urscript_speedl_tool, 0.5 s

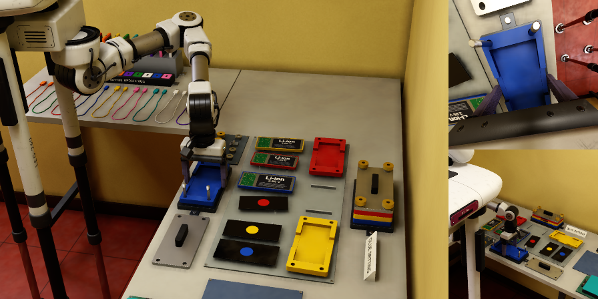R -86 903 1361, 0 100 -1, -97 0 23, 92. Base. Camera 929, -2 51 86, 100 4 0

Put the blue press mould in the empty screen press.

speedl(in_tool([0.000, 0.000, 0.004, 0.00, 0.00, -0.02]), a=5)
rq_move(7)
set_base([0.000, 0.000, 0.000])
